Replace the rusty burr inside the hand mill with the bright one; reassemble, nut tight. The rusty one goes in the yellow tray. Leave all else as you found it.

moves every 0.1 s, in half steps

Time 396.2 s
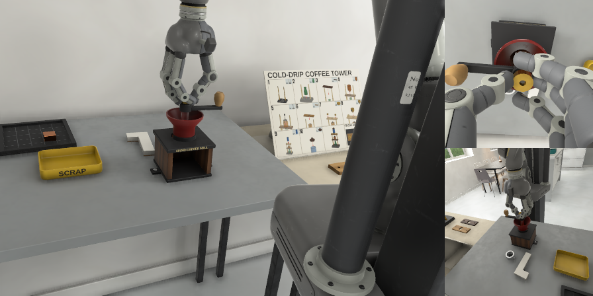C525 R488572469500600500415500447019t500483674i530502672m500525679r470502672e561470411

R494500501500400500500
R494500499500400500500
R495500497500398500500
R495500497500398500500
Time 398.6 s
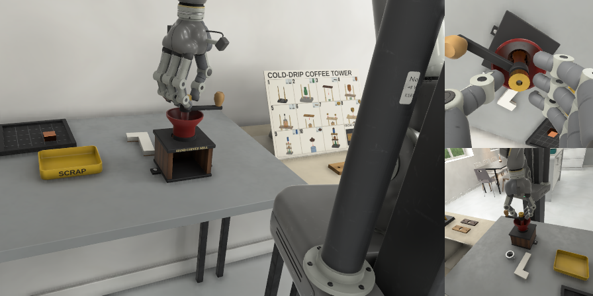C525 R487572468500600500431500428037t500469676i530527678m500529678r470527678e562470411

R500500500500602500500
R500498500500600500500r500501500
R500498500500600500500
R500500500500600500500
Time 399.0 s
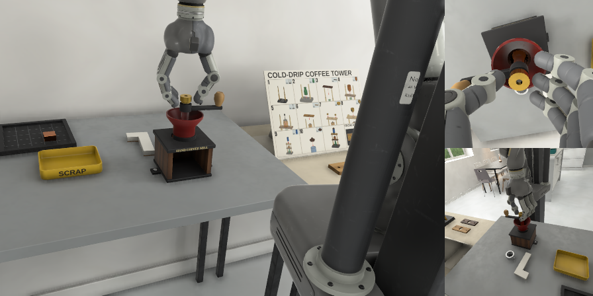C525 R487572468500600500400500496035t500470676i530528678m500528678r470528678e560469409

R500500500500602500500
R500500500500602500500
R500500500500600502500
R500500500500600502500
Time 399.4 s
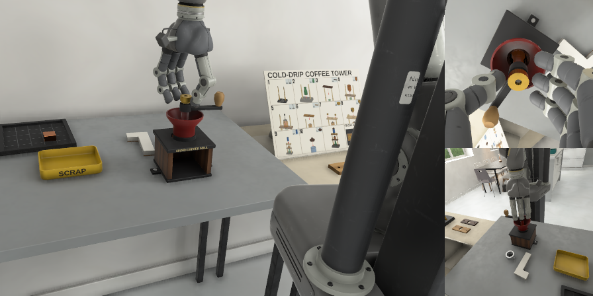C525 R487572468500600500426500567035t500470676i530528678m500528678r470528678e558469408

R502500500500600500500
R502500500500600500500
R500500500500602500500
R500500500500602500500
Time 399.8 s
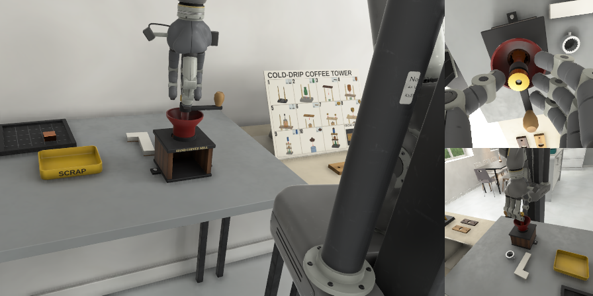C525 R487572468500600500494500600035t500470676i530528678m500528678r470528678e557469406

R500500500500600500500
R500500500500600500500
R500498500500600500500
R500500500500600500500
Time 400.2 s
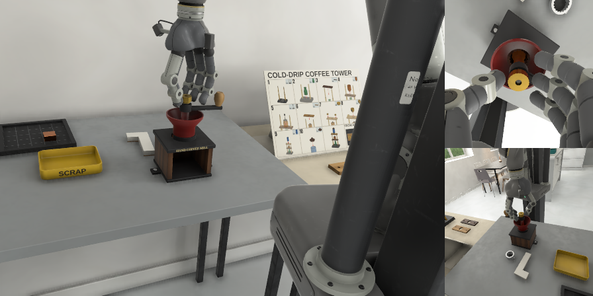C525 R487572468500600500565500576035t500470676i530528678m500528678r470528678e555469405

R500500500500602500500
R500500500500602500500
R500500500500600500500
R500500500500588500500
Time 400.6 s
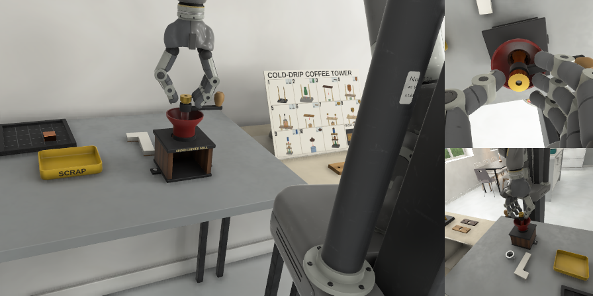C525 R487572468500600500599500510035t500470676i530528678m500528678r470528678e553469403

R500500500502570500500
R500500500502544500500
R502500500500518500500
hold
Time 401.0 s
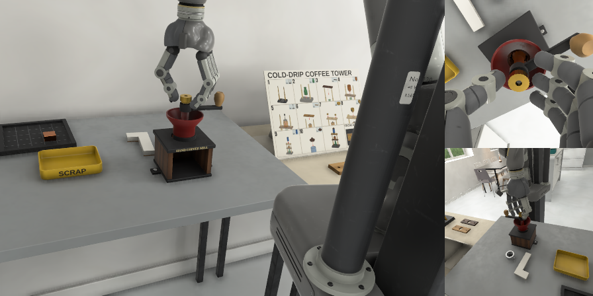C525 R487572468500600500598500482035t500470676i530528678m500528678r470528678e553469402

hold
Rt500501500i500499500m500499500
R500498500t500506500i500495500m500495500r500495500
R500498500500498500500
R498500500500492500500t500506500i500495500m500495500
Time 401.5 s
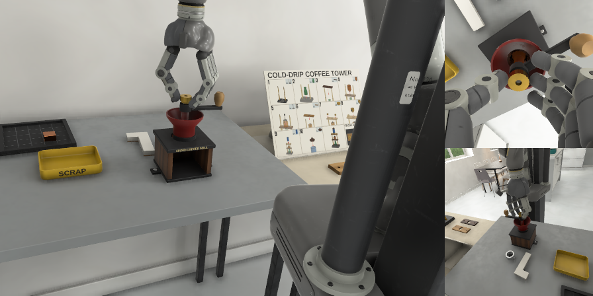C525 R487572468500600500599500484027t500474676i530524678m500524678r470524678e553469402

R500500500500486500500t500505500i500495500m500495500r500495500
R500500500500470500500t500506498i500497499m500497499r500498499
R500500500500450500500t500517493i500492497m500491497r500493498
R502500500500426500500t500526487i500488495m500486494r500489495
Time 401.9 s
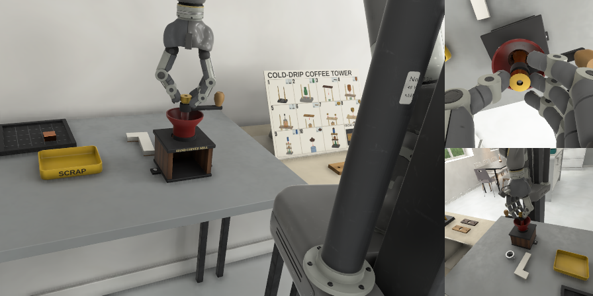C525 R487572468500600500600500507022t500477675i530519677m500523678r470520677e553469403

R502500500500408500500t500521491i500492497m500487496r500491497
R504498501500400500500i500495499m500485496
R507496503500398500500t500516493i500499500
R507498503500398500500t500515495i500500501r500501501
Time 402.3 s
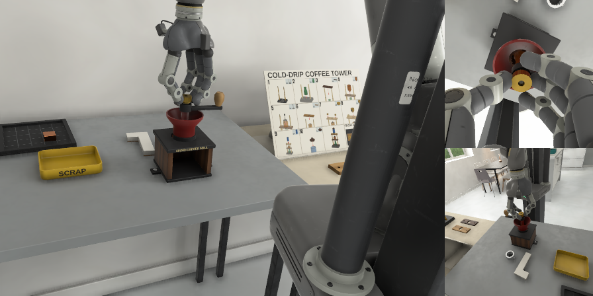C525 R487572467500600500562500578021t500480674i530510674m500524678r470511674e554469404

R505498505500400502500t500513495i500502501m500486496r500502501
R503498506500400502500t500511496i500503501m500488496r500503501
R503498506500398500500t500509497i500503501m500491497r500503501
R503498506500398500500t500507497i500504501r500504501
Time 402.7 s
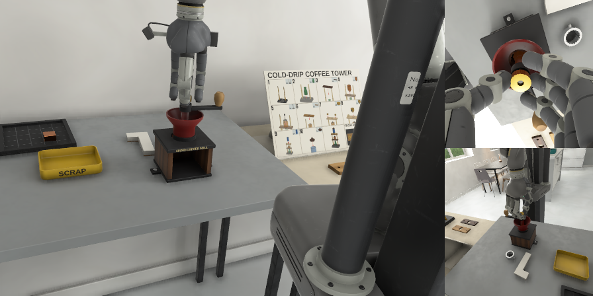C525 R487572467500600500490500600021t500479675i530513676m500523678r470514675e556469406

R501498506500398500500r500503501
R501498504500398500500t500508497r500502501
R501500504500398500500t500511496i500499500m500491497r500500501
R501498504500398500500t500513495m500490497r500498500
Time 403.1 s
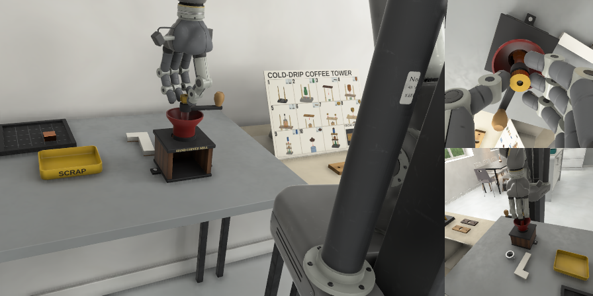C525 R487572468500600500424500564021t500478675i530515676m500523678r470516676e558469407

R499498504500398500500
R499498504500400500500i500498500m500489497
R499498504500398502500t500512496i500499500m500490497
R498498502500398502500t500511496
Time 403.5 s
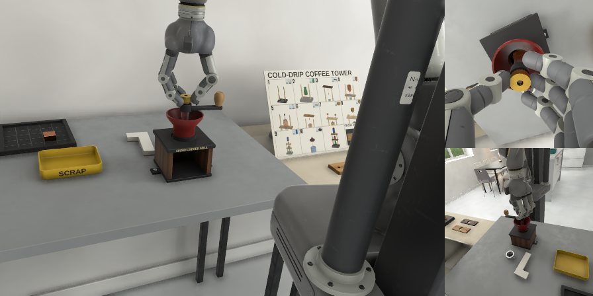C525 R488572468500600500400500493021t500479675i530513676m500523678r470515676e560469409

R496498503500398500500t500510497i500501500m500491497r500501500
R496500503500398500500t500509497i500502500
R496498501500398500500t500508498i500502501m500491498r500502501
R498498500502398500500
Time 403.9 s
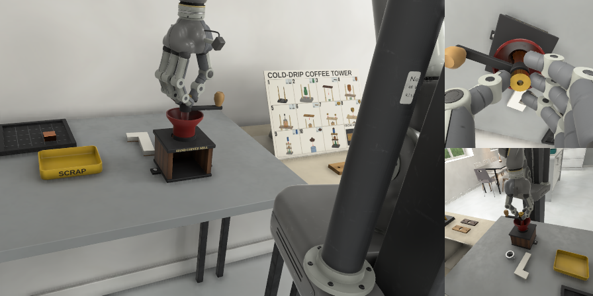C525 R488571468500600500433500425022t500478676i530515676m500523678r470516677e561470411

R498500500500398500500r500501500
R498500498500398500500t500507498m500492498
R498500498500400500500t500505498i500502500m500494498r500502500
R498500498500414500500t500504499r500502501
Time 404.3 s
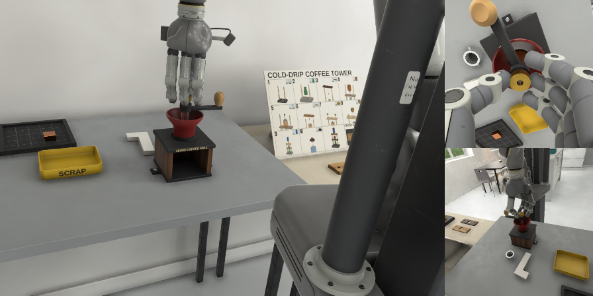C525 R487571468500600500503500400022t500478676i530516677m500523679r470517677e563470413

R498500498500434500500t500504499
R500500498500462500500t500505498
Rm500493498
hold
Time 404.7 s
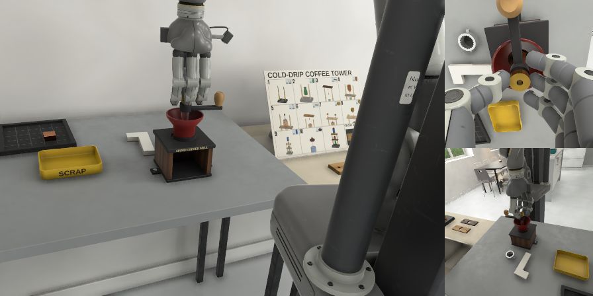C525 R487571468500600500527500404022t500478676i530517677m500523678r470518677e564470415

Rt500507498i500499500r500499500
Rt500506498
R500500498500504500500t500503499m500497499
R500500498500508500500t500499500i500501500m500501500r500501500
R500500500500520500500t500498500i500503500m500502500r500503500
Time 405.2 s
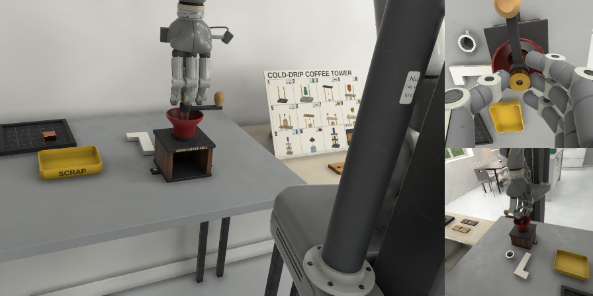C525 R487571468500600500524500403023t500477676i530517677m500523678r470518677e564470415

R500500500500538500500t500497500i500505500m500503500r500505500
R500500500500564500500t500496500i500505500m500504500r500505500
R502500500500588500500t500494500i500507501m500505500r500507501
R500500500500598500500t500495500i500507501m500502500
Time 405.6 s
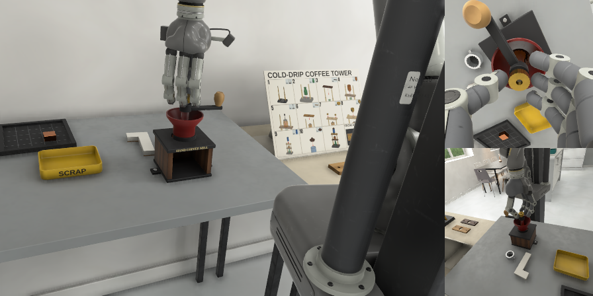C525 R487571468500600500478500403032t500472676i530522677m500528679r470524678e563470413

R500500500500600500500
R500500500500600500500t500499500r500502500
R502498500500600500500
R502498500500602500500r500501500
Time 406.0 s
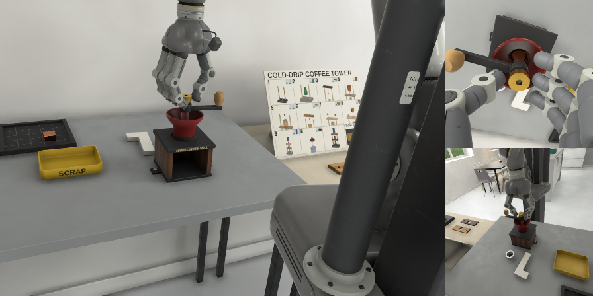C525 R487571468500600500416500445036t500470676i530527678m500528679r470527678e561470411

R500500500500602500500
R500500500500602500500
R500500500500600500500
R500500500500600500500
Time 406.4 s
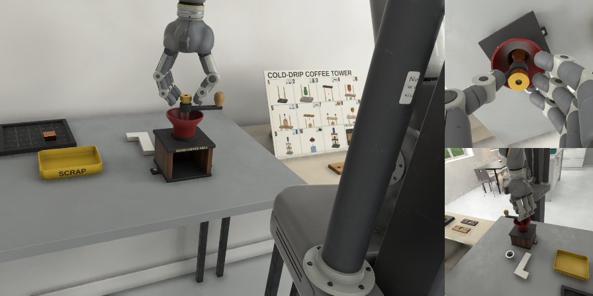C525 R487571468500600500402500520036t500470676i530527678m500528679r470528678e559469409

R500500500500600500500
R500500500500602500500
R500500500500602500500
R500500500500600500500
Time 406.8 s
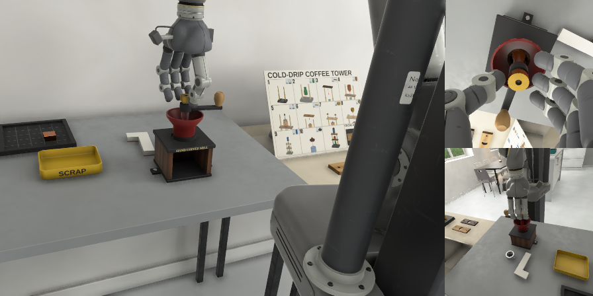C525 R487571468500600500444500583036t500470676i530527678m500528679r470528678e557469407

R500500500500600500500
R502500500500602500500
R502498500500602500500
R500498500500600500500
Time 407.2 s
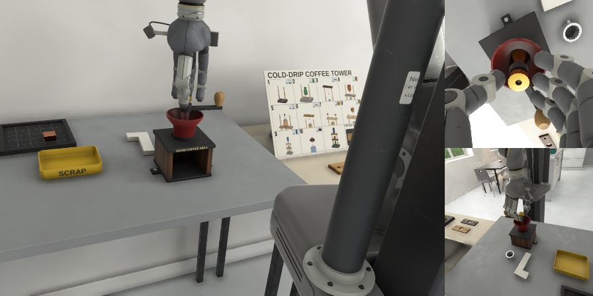C525 R487571468500600500517500598036t500470676i530527678m500528679r470528678e556469405

R498500500500600500500
R500500500502600500500
R500500500502602500500
R500500500500602500500
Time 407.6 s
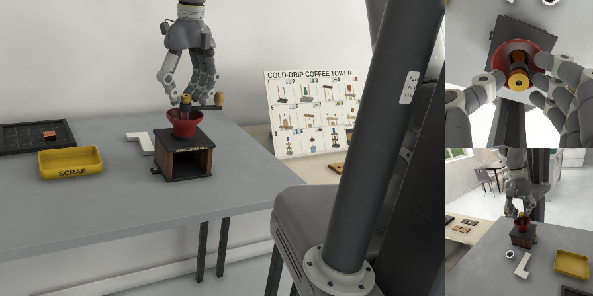C525 R487571468500600500581500558036t500470676i530527678m500528679r470528678e554469404

R500500500500600500500
R500500500500600500500
R502500500500600500500
R502500500500592500500
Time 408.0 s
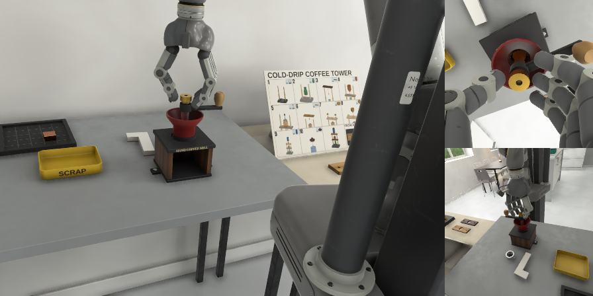C525 R487571468500600500599500485036t500470676i530527678m500528679r470528678e553469402

R500500500500574500500
R500498500500550500500
R500500500500522500500
hold
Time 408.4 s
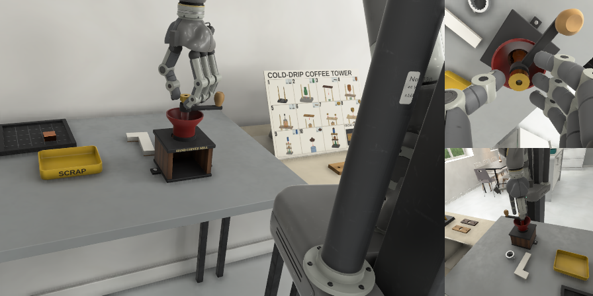C525 R487571468500600500586500448036t500470676i530527678m500528679r470528678e552469401

hold
hold
Rt500506500i500496501m500494500r500495500
R500500500500498500500
R500500500500494500500t500506500i500495500m500494500r500495500
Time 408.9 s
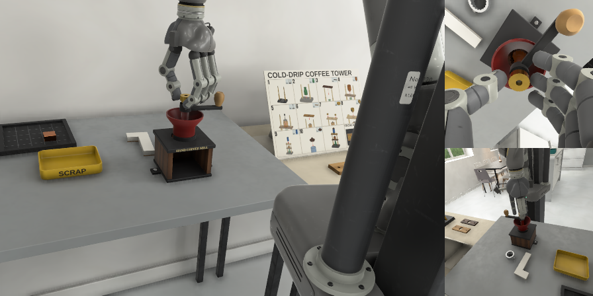C525 R487572468500600500586500449028t500473676i530525679m500524679r470524678e552469401

R500500500500486500500t500502500i500498500m500499500r500499500
R500498500500468500500t500508497i500495498m500495498r500496499
R500498500500450500500t500516494i500491497m500491497r500492498
R500500500500428500500t500522490i500488496m500487495r500489496
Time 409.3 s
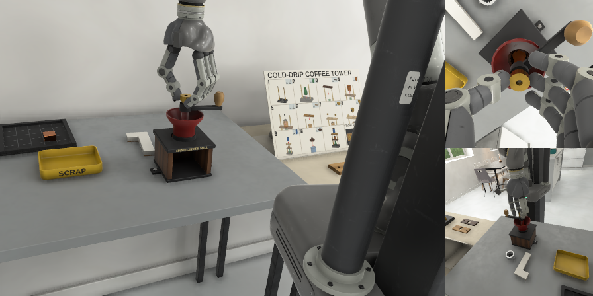C525 R487571468500600500595500470022t500478675i530519677m500522678r470519677e553469402

R502500500500410500500t500519492i500492498
R504498499500400500500i500495499m500485496
R504498501500400500500t500515494i500499500m500485496r500499500
R504498501500400500500t500513495i500501500m500486496
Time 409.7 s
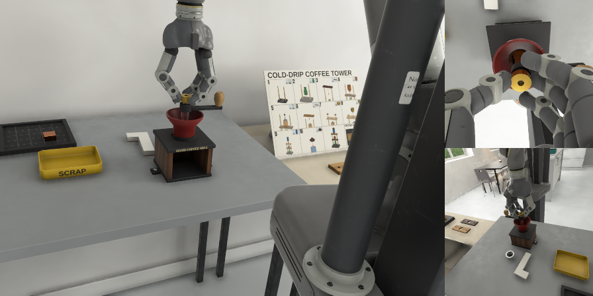C525 R487572468500600500591500541020t500480674i530511675m500523678r470512674e554469403

R505498503500398500500t500512496i500502501m500487496r500501501
R505498503500400502500t500510497i500503501m500488497r500502502
R503498504500400502500t500510497m500489497r500503501
R503498504500400500500t500508497i500503501m500491497
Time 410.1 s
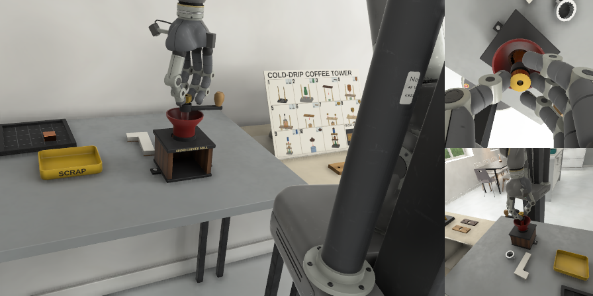C525 R487571468500600500538500593021t500479675i530513676m500523679r470514676e556469405

R501500504500400500500t500507498m500492498r500503501
R501500504500400500500i500502501
R501498504500400500500t500507498
R501500504500398500500t500507498i500502501
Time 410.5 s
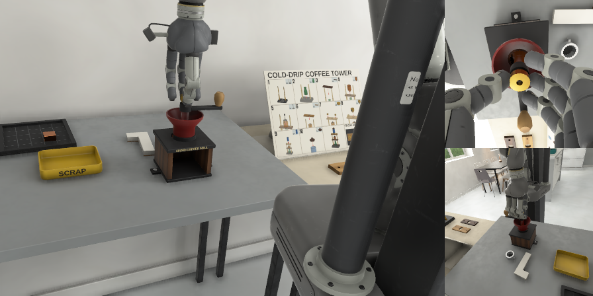C525 R487571468500600500463500593021t500478676i530516677m500522679r470516677e557469406

R500500502500398500500t500506498m500493498r500501500
R500500502500400500500m500494498
R498500502500400500500t500505498i500501500r500502500
R498500502500400500500i500501500
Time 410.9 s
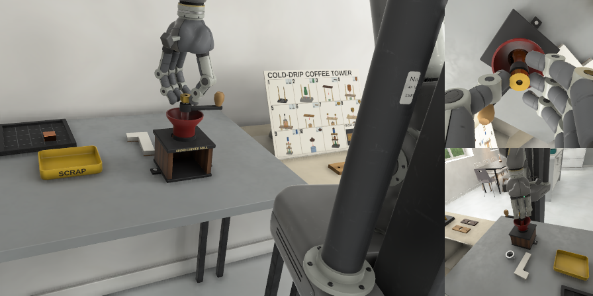C525 R487571468500600500409500542022t500477676i530517677m500522679r470517677e559469408

R498500502500400500500r500501500
R498500502500398500500t500508498i500499500m500493498r500499500
R500500502500398500500t500511496i500498499m500492497r500497499
R498500500500400500500
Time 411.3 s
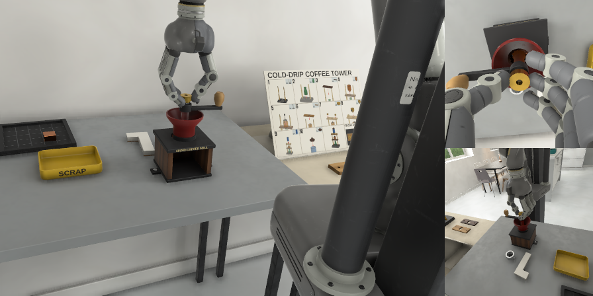C525 R487571468500600500406500467021t500478676i530517677m500522679r470517677e560469410

R498500500500400500500i500498499m500491497
R498500500500400500500t500509497i500499500r500499500
R498498498500398500500
R498498498500400500500
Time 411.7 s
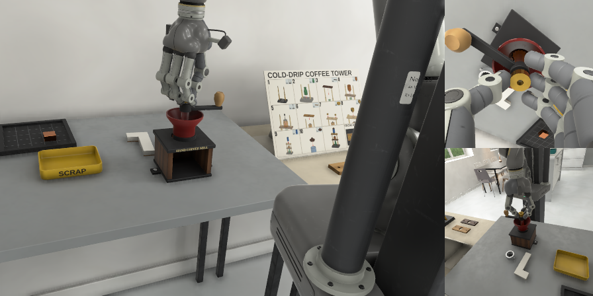C525 R487571468500600500455500411021t500478675i530515676m500523678r470516676e562470412

R498500498500400500500
R500500498500412500500t500508497
R500500498500430500500r500501500
R500500498500456500500t500507498i500501500
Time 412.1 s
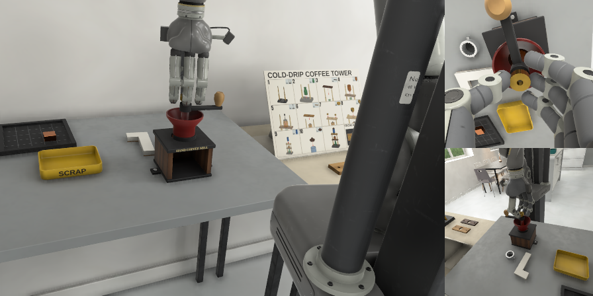C525 R487571468500600500519500402021t500478675i530515677m500523678r470515676e564470414

Rm500491498
hold
R500500498500500500500
hold
Rt500507498m500492498
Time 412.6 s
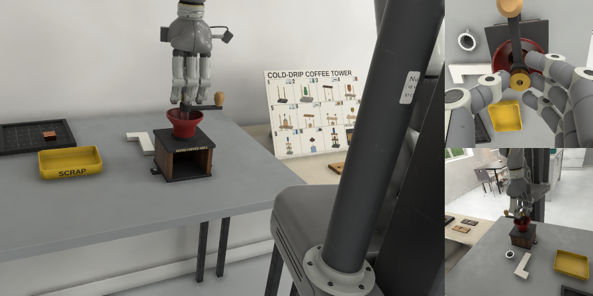C525 R487571468500600500527500404021t500478676i530516677m500522679r470516676e564470414

R500498500500502500500t500503499m500496499
R500494500500506500500t500499500m500501500
R500494500500518500500t500498500i500502500m500502500r500502500
R500496500500534500500t500497500i500503500m500503500r500503500
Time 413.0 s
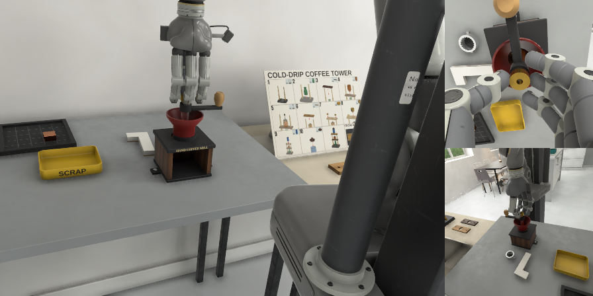C525 R487570468500600500520500402025t500476676i530516677m500524679r470517676e564470414

R500498500500558500500t500496500i500505500m500504500r500505500
R500500500500584500500t500494500i500508501m500505500r500508501
R500500500500596500500i500508501m500503499r500507501
R502500500500600500500i500506501m500501499r500506501
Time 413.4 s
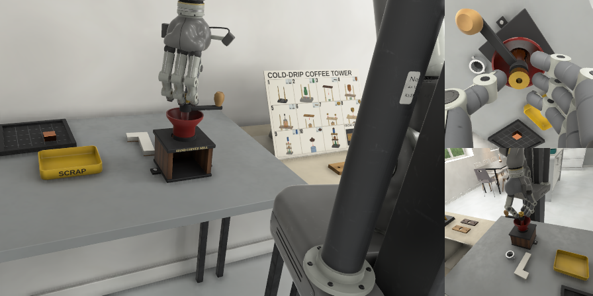C525 R487570468500600500464500407034t500471676i530524677m500529679r470524677e562470412

R502500500500602500500i500504501
R500500500500600500500
R500500500500600500500
R500500500500600500500r500501501
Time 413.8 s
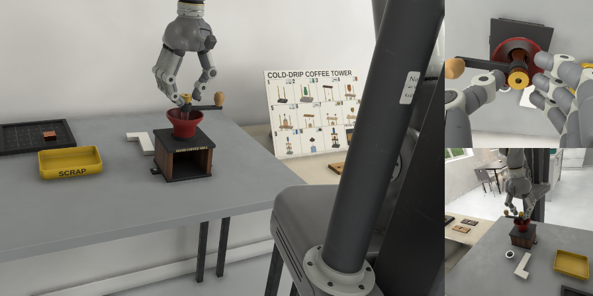C525 R487570468500600500409500458036t500470676i530528678m500528678r470527677e561469410

R500500500500602500500
R500500500500602500500
R500500500500600500500
R502498500500600500500
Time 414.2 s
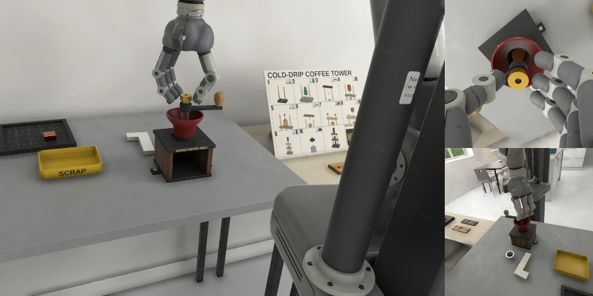C525 R487570468500600500406500534036t500470676i530528678m500528678r470528678e559469408

R502498500500600500500
R500500500500600500500
R500500500500600500500
R500500500500600500500
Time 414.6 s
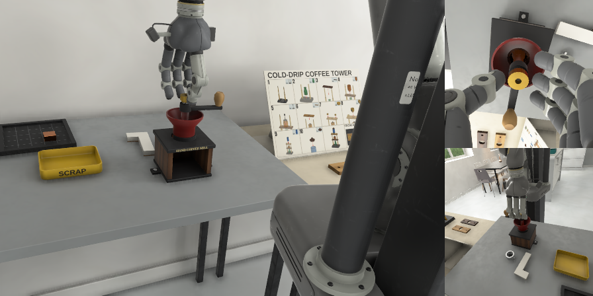C525 R487570468500600500456500590036t500470676i530528678m500528678r470528678e557469407

R500500500500600500500
R500500500500602500500
R500500500500602500500
R500498500500600500500
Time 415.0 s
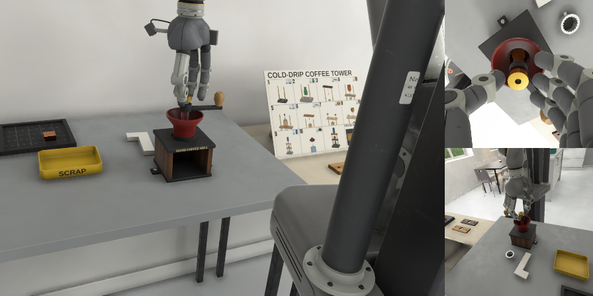C525 R487570468500600500531500595036t500470676i530528678m500528678r470528678e556469405

R500498500500600500500
R500500500502600500500
R500500500502600500500
R500500498500600500500
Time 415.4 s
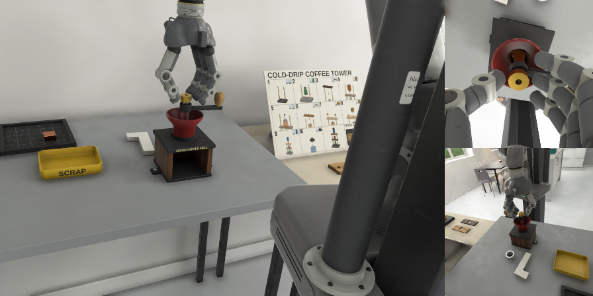C525 R487570468500600500588500547036t500470676i530528678m500528678r470528678e554469403

R500500500500592500500
R500500500500574500500
R502500500500550500500
R502500500500522500500
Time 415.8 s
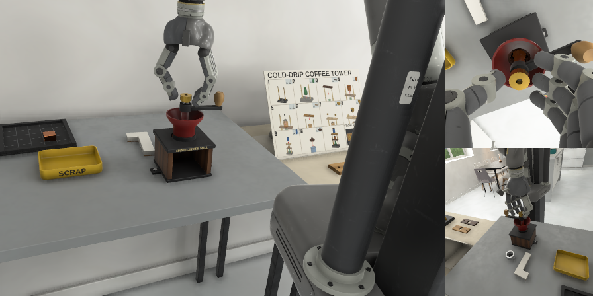C525 R487570468500600500600500493036t500470676i530528678m500528678r470528678e553469402

hold
hold
Rt500506500i500495500m500495500r500494500
R500500500500498500500
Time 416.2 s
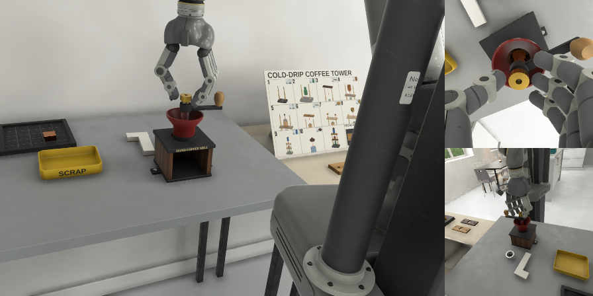C525 R487570468500600500600500491031t500472676i530526678m500526678r470525678e553469402

R500500500500492500500t500506500i500495500m500495500r500494500
R500500500500486500500t500505500i500495500m500495500r500495500
R500500500500470500500t500506498i500497499m500497499r500497499
R500500500500450500500t500516493i500493497m500492497r500493497
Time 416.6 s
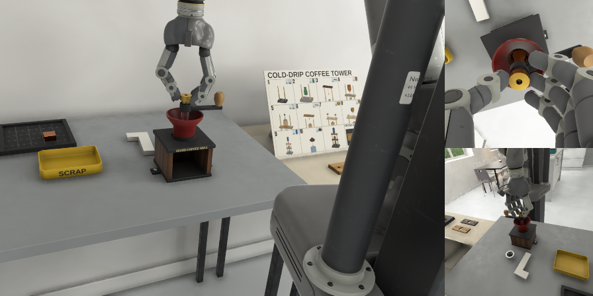C525 R487570468500600500600500508023t500477676i530520678m500523678r470519678e553469403

R500500500500426500500t500525488i500489495m500487495r500489495
R502498500500410500500t500519492i500492497m500489496r500492497
R504496501500402500500m500487496r500495499
R505496503500400502500t500516494i500499501m500485496
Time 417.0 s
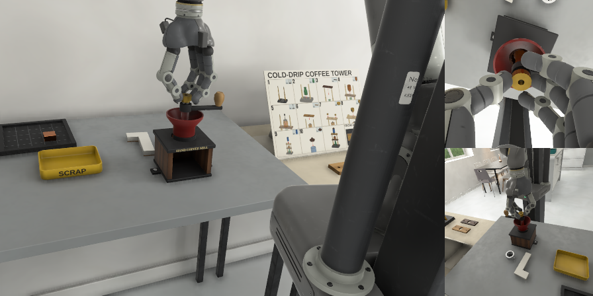C525 R487571468500600500572500570020t500480674i530511674m500524678r470510674e554469404

R505498503500400502500t500515495m500486496r500500501
R505496505500400500500t500513495i500501501m500487496r500501501
R503498506500400500500t500510496i500503501m500490497r500503501
R503498506500400500500t500508497i500504501m500492498r500504501
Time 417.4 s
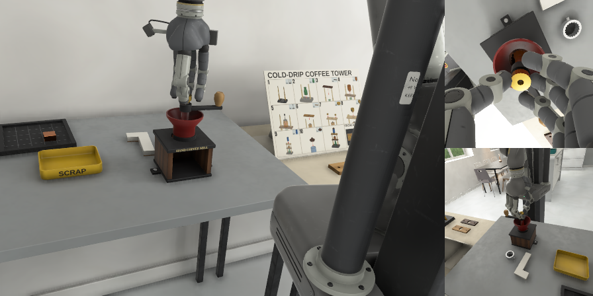C525 R487571467500600500504500600021t500479675i530513675m500523678r470512675e556469405

R503498506500400502500t500505498i500505501m500494498r500505501
R501498506500402500500i500503501m500493498
R501498504500400500500t500507498m500493498r500501501
R499498504500400500500t500511496i500499500m500491498r500498500
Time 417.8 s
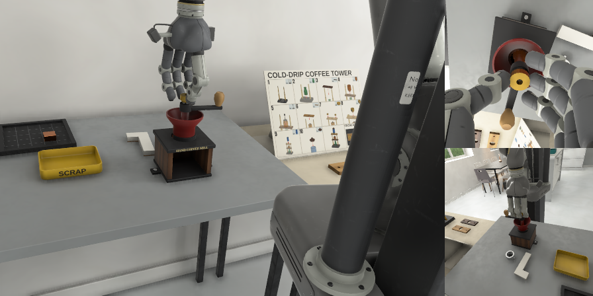C525 R487570468500600500434500575022t500478676i530516676m500523678r470516677e558469407

R501498504500400500500t500513495i500497499
R499498504500400500500
R498498502500400500500t500512496i500499500
R498498502500400502500t500510497
